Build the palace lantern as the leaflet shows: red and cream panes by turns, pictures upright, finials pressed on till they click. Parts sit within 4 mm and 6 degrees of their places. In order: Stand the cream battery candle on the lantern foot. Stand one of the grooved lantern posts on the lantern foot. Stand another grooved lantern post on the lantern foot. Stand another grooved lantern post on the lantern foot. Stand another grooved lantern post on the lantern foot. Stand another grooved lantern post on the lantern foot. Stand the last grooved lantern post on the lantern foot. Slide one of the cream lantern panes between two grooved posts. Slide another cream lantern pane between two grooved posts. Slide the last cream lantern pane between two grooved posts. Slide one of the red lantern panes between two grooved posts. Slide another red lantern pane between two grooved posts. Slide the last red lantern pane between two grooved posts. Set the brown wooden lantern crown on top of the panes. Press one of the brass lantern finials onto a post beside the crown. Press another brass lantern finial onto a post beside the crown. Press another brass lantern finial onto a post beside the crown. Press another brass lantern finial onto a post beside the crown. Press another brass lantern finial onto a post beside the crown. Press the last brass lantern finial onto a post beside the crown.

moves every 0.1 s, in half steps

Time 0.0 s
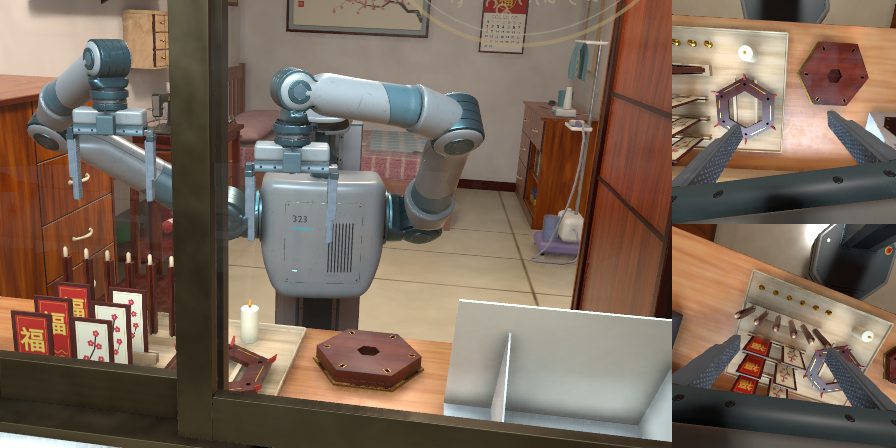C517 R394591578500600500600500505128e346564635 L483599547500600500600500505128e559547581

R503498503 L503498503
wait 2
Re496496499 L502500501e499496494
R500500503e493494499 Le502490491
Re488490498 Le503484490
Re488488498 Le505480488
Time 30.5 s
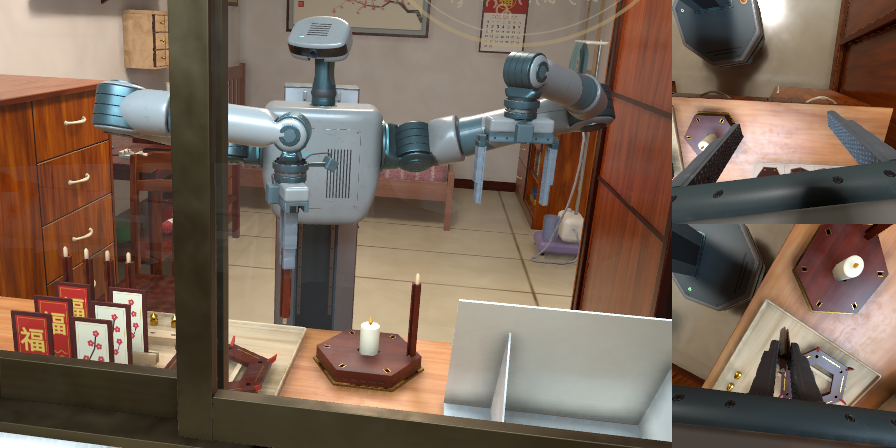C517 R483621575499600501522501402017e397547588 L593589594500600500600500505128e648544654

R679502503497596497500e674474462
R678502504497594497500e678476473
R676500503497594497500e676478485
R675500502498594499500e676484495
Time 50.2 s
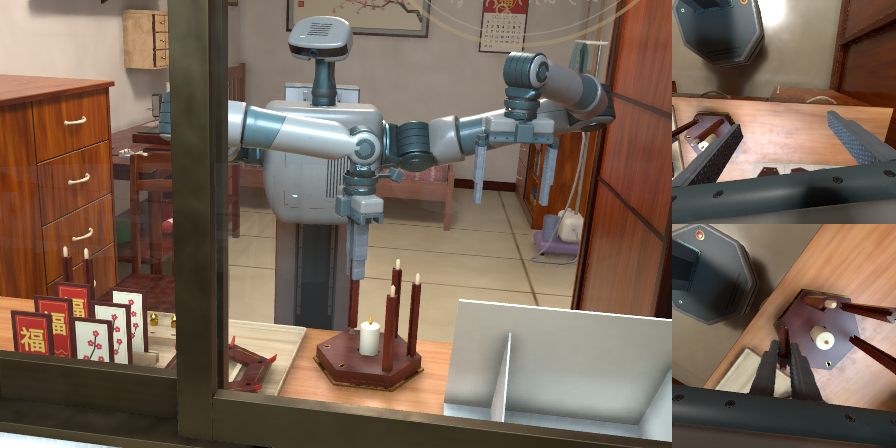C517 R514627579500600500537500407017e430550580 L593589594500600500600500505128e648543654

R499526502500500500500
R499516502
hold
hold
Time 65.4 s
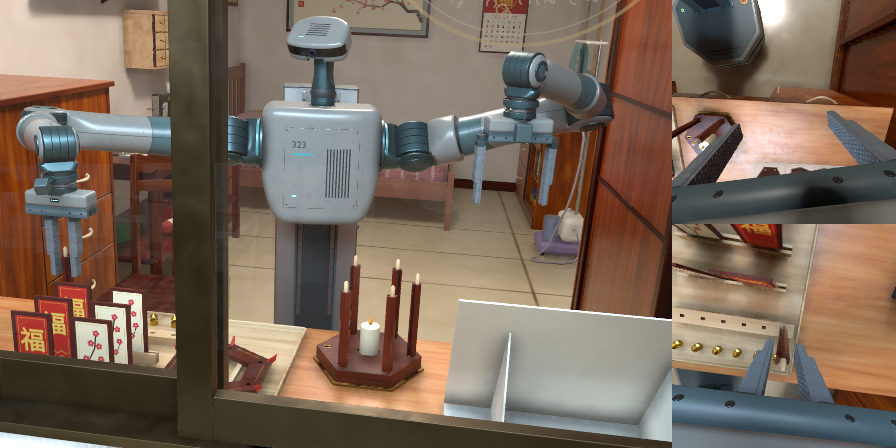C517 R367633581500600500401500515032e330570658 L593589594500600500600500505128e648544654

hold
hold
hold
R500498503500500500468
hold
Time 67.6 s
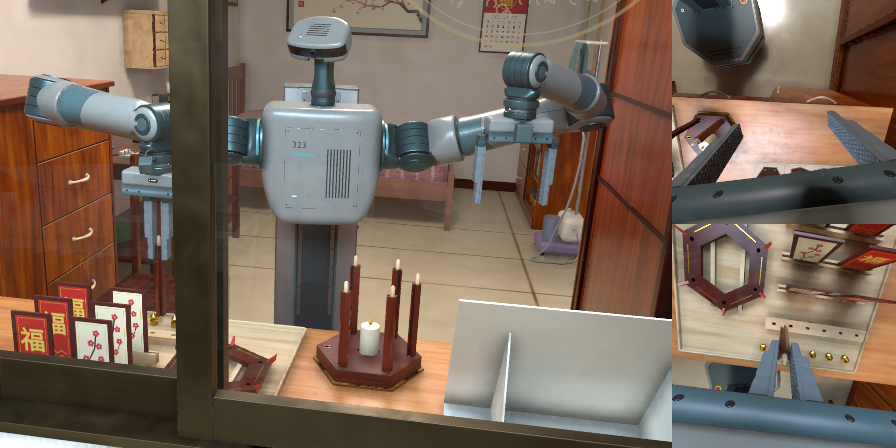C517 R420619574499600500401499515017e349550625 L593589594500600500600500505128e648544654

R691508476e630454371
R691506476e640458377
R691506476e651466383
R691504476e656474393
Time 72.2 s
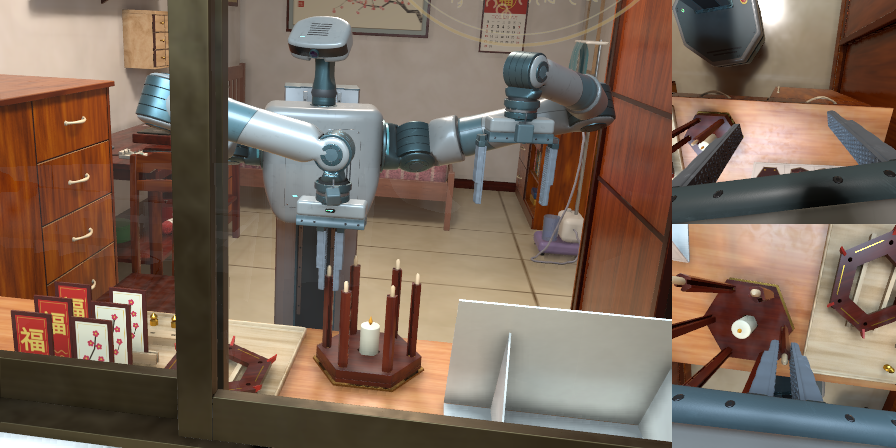C517 R501627562500600500401500515017e420543583 L593589594500600500600500505128e648543654

R496500502500500500515
R497496500
R497486500
R499468502
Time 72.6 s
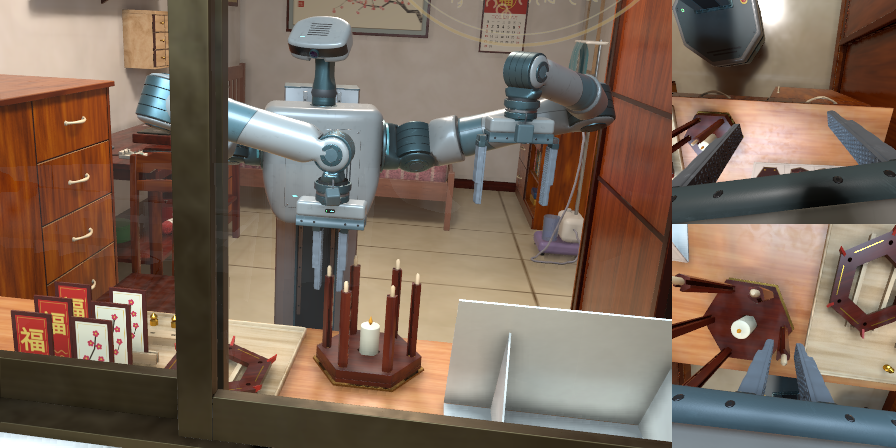C517 R501627562500600500401500515032e420543583 L593589594500600500600500505128e648543654

R497440503
R490416502
R472410500
R443424497500494500500e452464523
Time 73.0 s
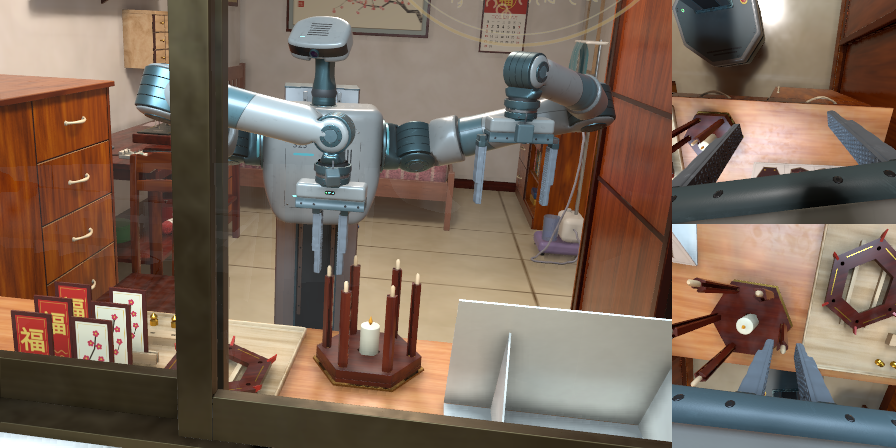C517 R500617562500600500401500515032e418538585 L593589594500600500600500505128e648543654

R403450492500472500500
R367478488500446500500
R341500485500424500500
R328514485502412501500
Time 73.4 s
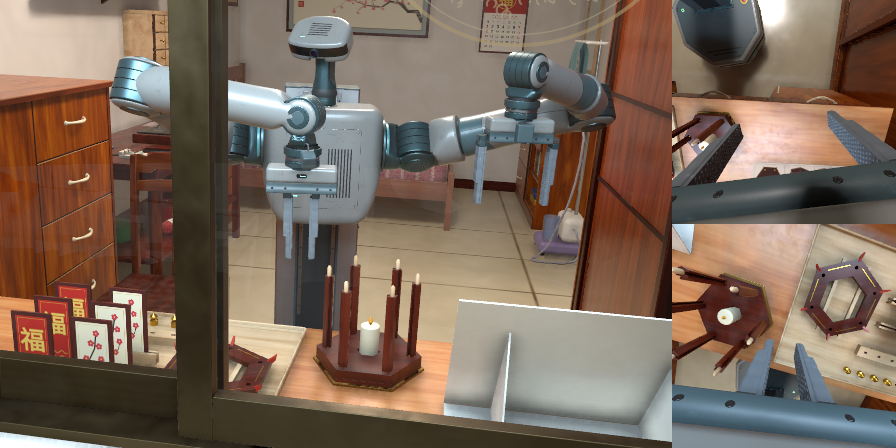C517 R483611560501600499400500493032e403537589 L593589594500600500600500505128e648543654

R322522486502408501500
R321524487502406501500e360554550
R321526487500406500500e366552558
R320526486499406502500e374550564
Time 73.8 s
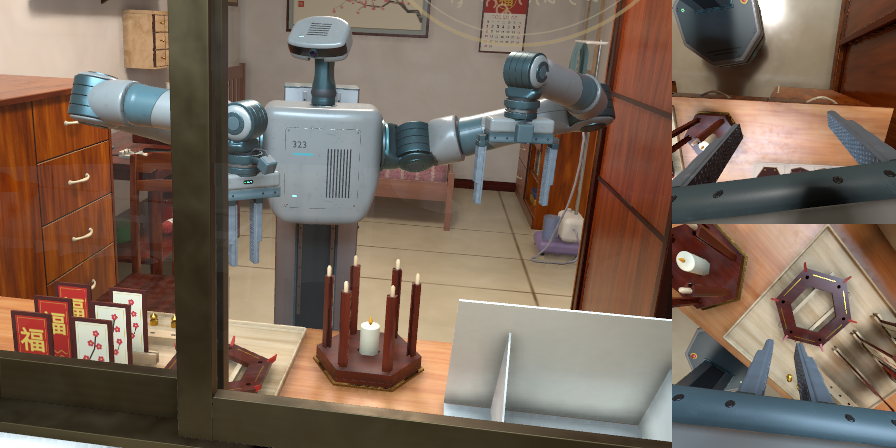C517 R457615557501600500415501447032e380545596 L593589594500600500600500505128e649544654

R320526486499406502500e380554570
R321524484499406502500e392552571
R321524484500406503500e400550573
R327526487500410503500e413546571
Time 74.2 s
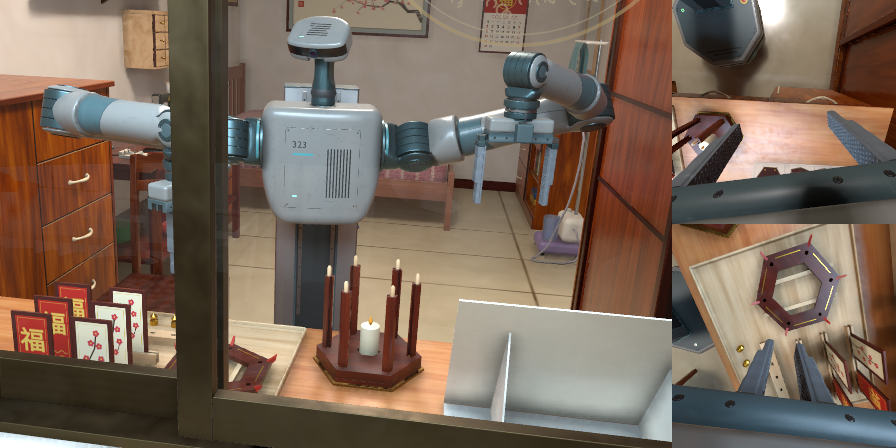C517 R430619555501600500450500413032e362553608 L593589594500600500600500505128e649544654

R346536489500424503500e426546564
R374548492500444500500e445540551
R414570494500466500500
R451588496
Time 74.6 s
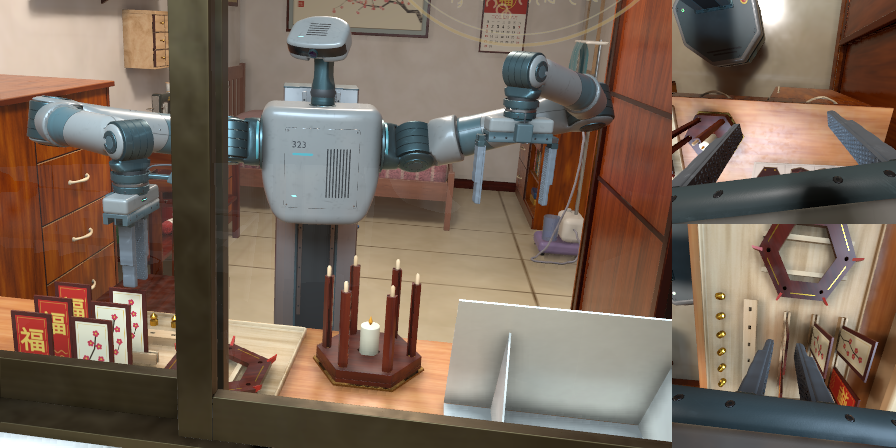C517 R409626553501600500483500402032e352560617 L593589594500600500600500505128e649544654

R478582498
R492568501
R497540503499500502500
hold
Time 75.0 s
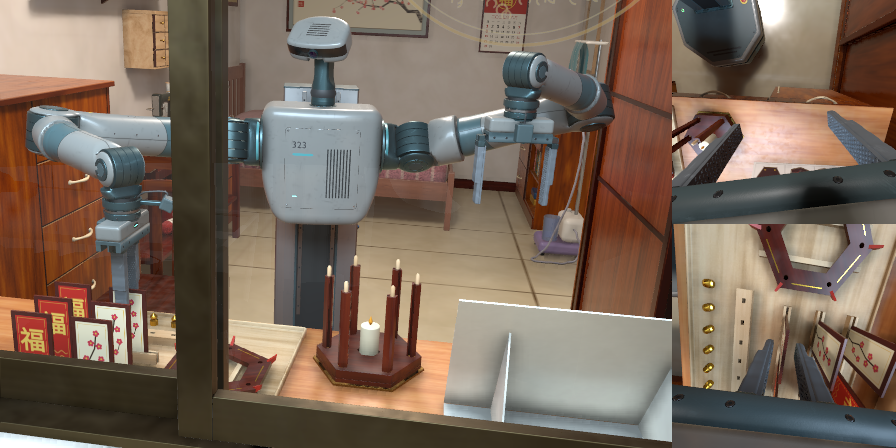C517 R406637552500600500486500401032e350565617 L593589594500600500600500505128e648544654

R500506503
hold
hold
hold
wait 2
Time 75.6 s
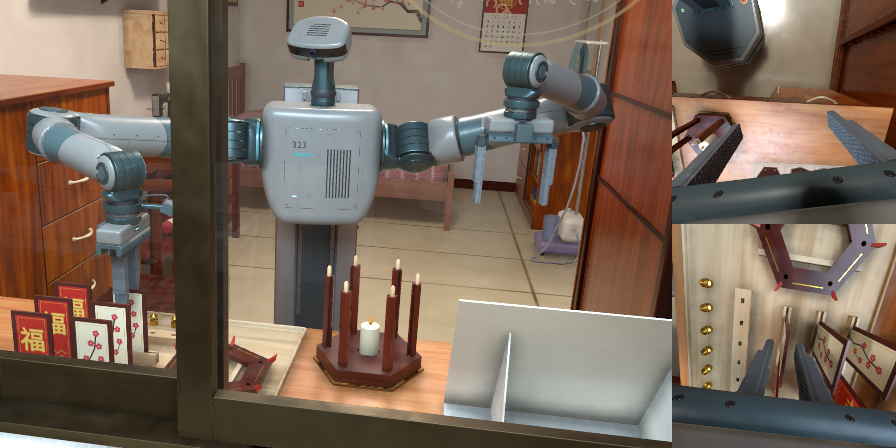C517 R406638553500600500485500401032e350566617 L593589594500600500600500505128e648544654

hold
R503498503
hold
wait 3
R499498502500500500468
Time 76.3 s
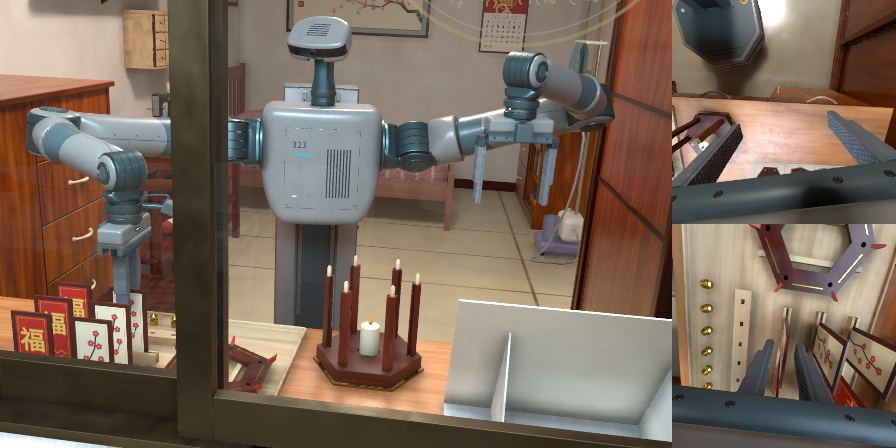C517 R406638553500600500485500401032e350566617 L593589594500600500600500505128e648544654

hold
hold
hold
R500490503
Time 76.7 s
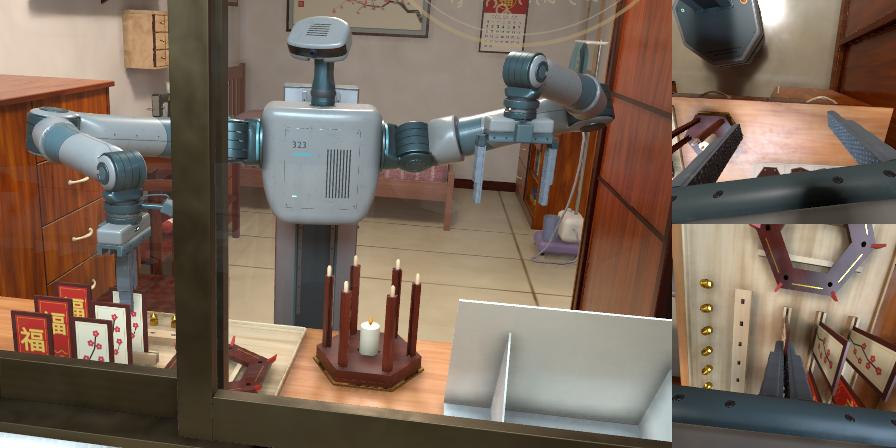C517 R406638553500600500485500401003e350566617 L593589594500600500600500505128e648544654

R500478503
R502454501
R502422501
R514400501
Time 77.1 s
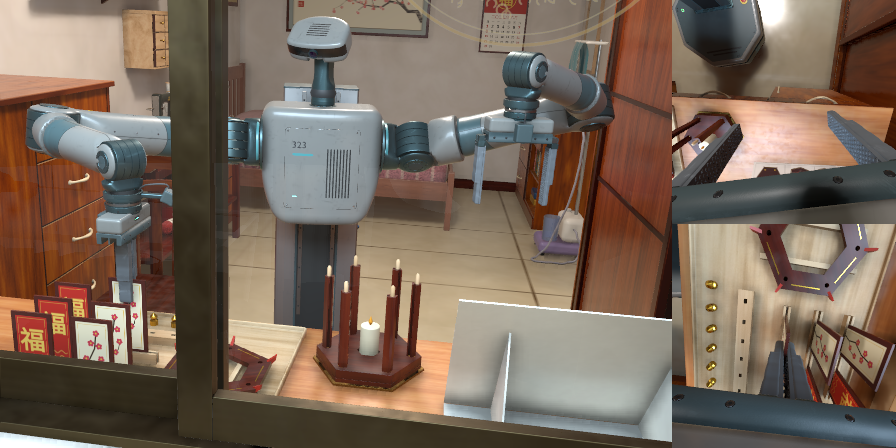C517 R406631552500600500485500401003e350564617 L593589594500600500600500505128e648544654

R534390502e525448482
R568398502500508500500
R605410501502524501500
R636422501500538500500
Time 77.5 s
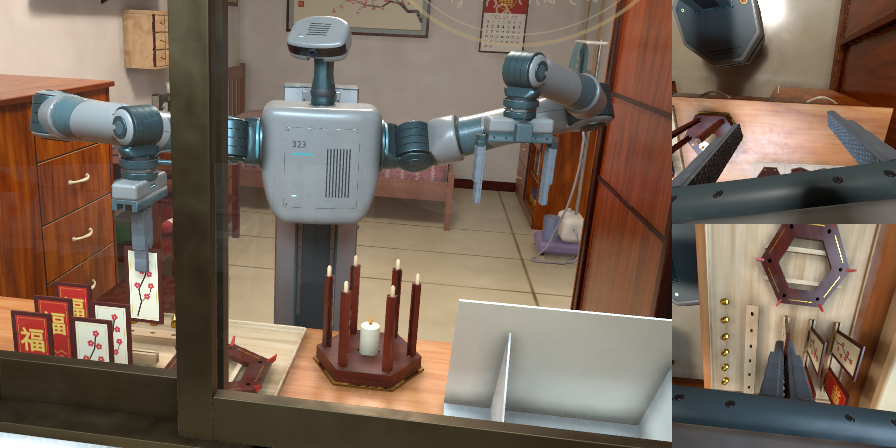C517 R417616552500600500479500402003e355556614 L593589594500600500600500505128e649543654

R655428501500548500500e597440427
R664432503500554500500e607436427
R665434504500556500500e614436431
R665434504500556500500e623434436
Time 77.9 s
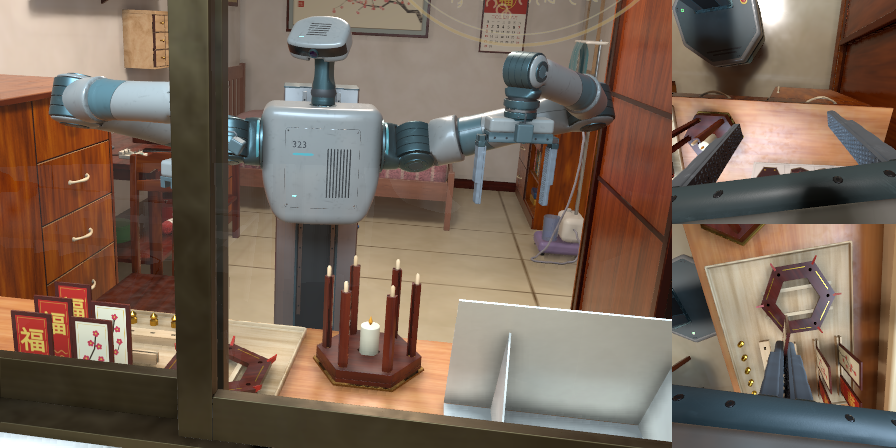C517 R441606552499600500453500412003e370546603 L593589594500600500600500505128e648543654

R664434503498556499500
R665434501498556499500
R665434501498556499500
R665434501498556499500
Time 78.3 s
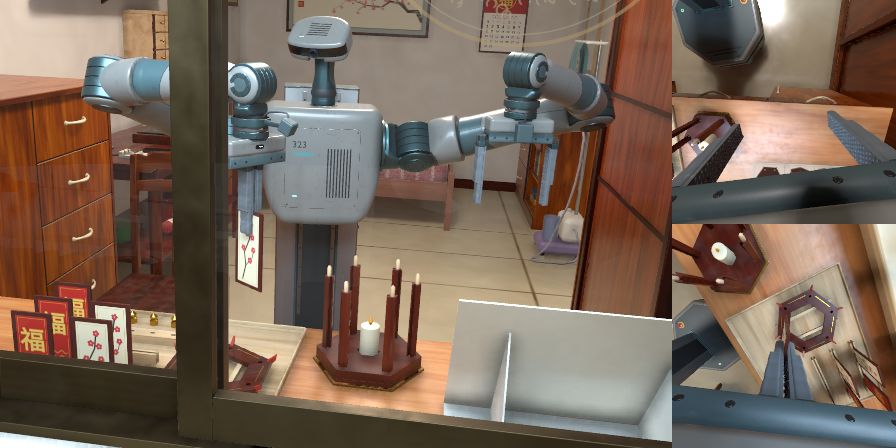C517 R467596552499600500429500429003e390537595 L593589594500600500600500505128e648544654

R665434504498556499500
R662436505498556499500e654446480
R658442504498554499500e655450488
R642460504498546499500
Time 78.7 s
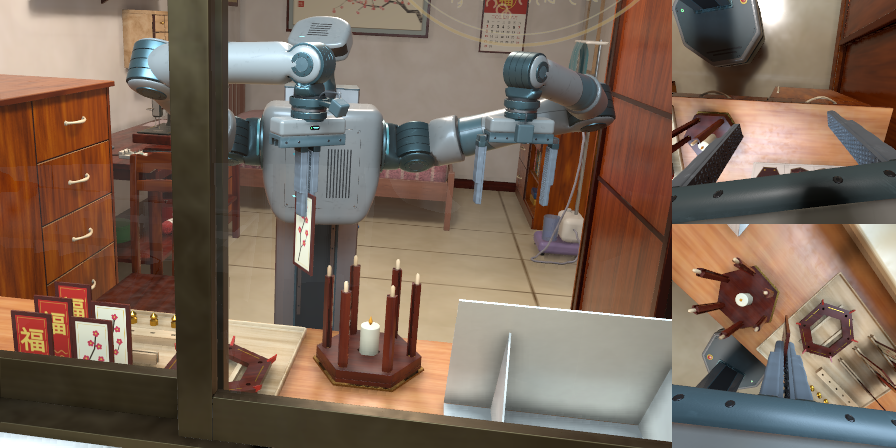C517 R492587552499600500412499453003e413528591 L593589594500600500600500505128e648544654

R617488503498532499500
R581514502498520499500
R546532501
R520536501
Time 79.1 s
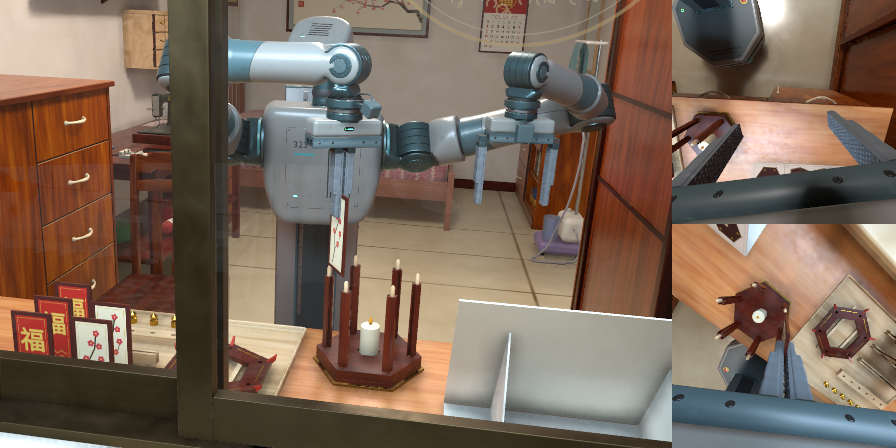C517 R505589552499600500407499463003e428526590 L593589594500600500600500505128e648543654

R506530502
R500522503
R497516503
R497510503
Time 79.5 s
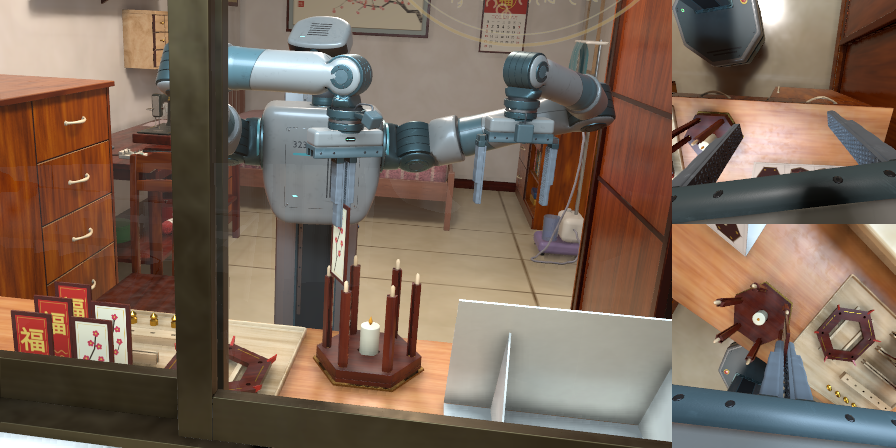C517 R505592552500600500407500464003e428528589 L593589594500600500600500505128e648543654

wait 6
R496498502
hold
hold
R496502502
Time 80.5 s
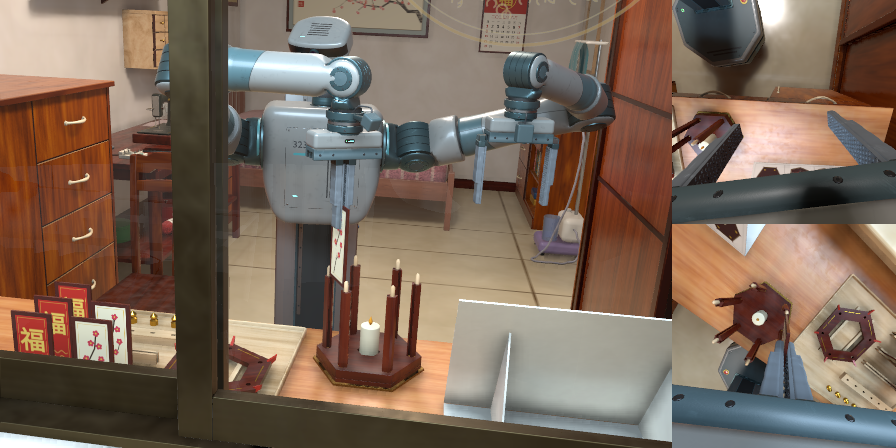C517 R505593552500600500407500464003e428529588 L593589594500600500600500505128e648543654

R495506503
R495510503501500498500
R496512502
hold
